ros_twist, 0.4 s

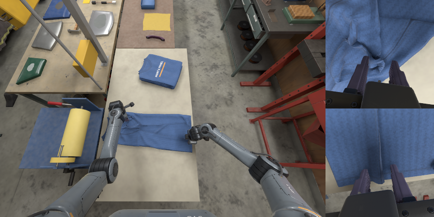R 345 -194 31, 0 0 -100, 100 0 0, 40. L 502 279 62, 0 0 -100, 91 41 0, 40. Base. Head 0 69. Camera 216 0 980, 36 0 -93, 0 -100 0

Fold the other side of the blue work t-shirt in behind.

right_twist: {linear: {x: 0.000, y: -0.001, z: -0.015}, angular: {x: 0.00, y: 0.00, z: 0.00}}
right_gripper: {position: 0.040}
left_twist: {linear: {x: -0.012, y: 0.008, z: -0.026}, angular: {x: 0.01, y: 0.00, z: 0.54}}
left_gripper: {position: 0.040}
cmd_vel: {linear: {x: 0.000, y: 0.000}, angular: {z: 0.000}}
head: {pan: 0.00, tilt: 0.00}
